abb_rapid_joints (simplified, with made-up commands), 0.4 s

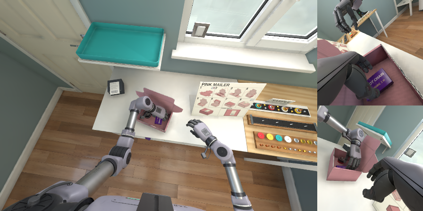R joints -26 27 109 -102 35 121, 358 -181 934, 30 31 -90, 73 54 42, 32, tips 15 24 124, 23 71 125, 5 70 125, -13 71 122, -33 71 110. L joints 14 -5 70 -149 90 80, 427 28 835, 0 1 -100, 17 99 1, 57, tips 15 -10 125, 24 -83 126, 5 -81 126, -14 -82 122, -35 -81 109. Torso joints 637. Base. Head 7 69. Camera 215 7 1644, 36 4 -93, 12 -99 0
T_ROB_R: MoveAbsJ [-26.3,27.1,109.1,-102.4,35.0,120.7], v10, fine, tool0;
T_ROB_R: g_MoveTo 32.0;
T_ROB_R: Set_thumb [15.2,23.6,124.2];
T_ROB_R: Set_index [22.6,70.7,125.4];
T_ROB_R: Set_middle [5.0,70.4,125.1];
T_ROB_R: Set_ring [-12.9,70.7,121.6];
T_ROB_R: Set_little [-33.1,71.0,109.7];
T_ROB_L: MoveAbsJ [14.1,-5.5,70.2,-149.0,89.9,80.2], v10, fine, tool0;
T_ROB_L: g_MoveTo 57.0;
T_ROB_L: Set_thumb [14.9,-10.2,124.7];
T_ROB_L: Set_index [23.8,-83.0,125.7];
T_ROB_L: Set_middle [5.0,-81.5,125.8];
T_ROB_L: Set_ring [-13.9,-81.8,122.0];
T_ROB_L: Set_little [-35.3,-81.5,109.5];
Set_torso [637.2];
Set_base [0.0,0.0,0.0];
Set_head [6.9,68.8];

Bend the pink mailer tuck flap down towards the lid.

T_ROB_R: MoveAbsJ [-26.3,26.9,109.1,-102.6,35.0,120.7], v10, fine, tool0;
T_ROB_R: g_MoveTo 32.1;
T_ROB_R: Set_thumb [15.4,23.9,123.7];
T_ROB_R: Set_index [22.4,71.5,126.3];
T_ROB_R: Set_middle [5.0,70.2,125.1];
T_ROB_R: Set_ring [-13.2,70.6,121.7];
T_ROB_R: Set_little [-32.7,70.9,109.7];
T_ROB_L: MoveAbsJ [13.3,-3.2,83.8,-146.1,98.6,90.3], v200, fine, tool0;
T_ROB_L: g_MoveTo 48.0;
T_ROB_L: Set_thumb [14.9,-16.6,123.7];
T_ROB_L: Set_index [23.8,-79.0,125.7];
T_ROB_L: Set_middle [5.0,-77.5,124.9];
T_ROB_L: Set_ring [-14.0,-79.4,122.0];
T_ROB_L: Set_little [-34.6,-79.9,109.5];
Set_base [-0.1,0.0,0.0];
